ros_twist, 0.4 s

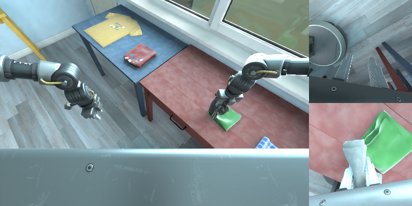R 450 -371 894, 0 0 -100, -3 -100 0, 16. L 390 301 899, 0 0 -100, 100 0 0, 34. Base. Head 0 61. Camera 115 0 1528, 48 0 -88, 0 -100 0

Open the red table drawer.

right_twist: {linear: {x: 0.001, y: 0.000, z: -0.035}, angular: {x: 0.00, y: 0.00, z: 0.00}}
right_gripper: {position: 0.009}
left_twist: {linear: {x: 0.001, y: 0.000, z: -0.035}, angular: {x: 0.00, y: 0.00, z: 0.00}}
left_gripper: {position: 0.034}
cmd_vel: {linear: {x: 0.000, y: 0.000}, angular: {z: 0.000}}
head: {pan: 0.00, tilt: 0.00}
